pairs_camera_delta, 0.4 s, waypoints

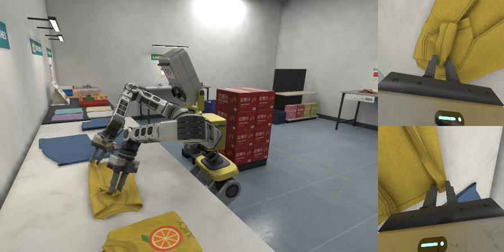R -460 171 1079, -50 87 2, -77 -43 -48, 22. L -276 237 832, -30 95 -9, 56 25 79, 22. Base. Camera 1295, 1 -96 -27

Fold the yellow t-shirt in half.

R: position x=+43 y=-1 z=+20 rotation rx=+10.8 ry=+6.8 rz=-23.5 | L: position x=+37 y=-10 z=+50 rotation rx=+16.4 ry=+4.1 rz=-13.3 | base forward=+0 left=+0 turn_left=+0.0
